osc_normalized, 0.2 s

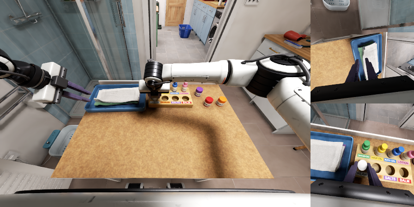R 559 3 54, 47 0 -88, 0 -100 1, 36. L 479 314 132, 43 -21 -88, 90 2 43, 24. Base. Head 0 50. Camera 147 0 476, 64 0 -76, 0 -100 0

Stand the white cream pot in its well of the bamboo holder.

[0.001, 0.000, -0.024, 0.000, 0.000, 0.000, 0.48, 0.000, 0.000, 0.000, 0.000, 0.000, 0.000, 0.63, 0.000, 0.000, 0.000, 0.000, 0.000]
